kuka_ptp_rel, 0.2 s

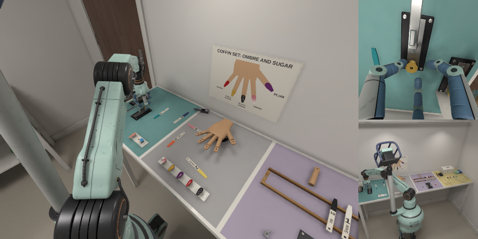R joints -48 49 56 -9 69 -18, 422 479 883, 0 -2 -100, 36 93 -1, 47, tips 0 -35 148, 25 15 147, -26 15 147. Torso joints 202. Base. Camera 22 -243 1449, 51 55 -66, 69 -72 -6

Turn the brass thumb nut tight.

PTP_REL {A1 -1.08, A2 -0.39, A3 0.99, A4 -0.08, A5 -0.46, A6 1.18}
GRIP(43.2)
SET_thumb({thumb_x 0.0, thumb_y 1.7, thumb_z -0.9})
SET_base({forward -0.2, left -0.1, turn_left 0.06})
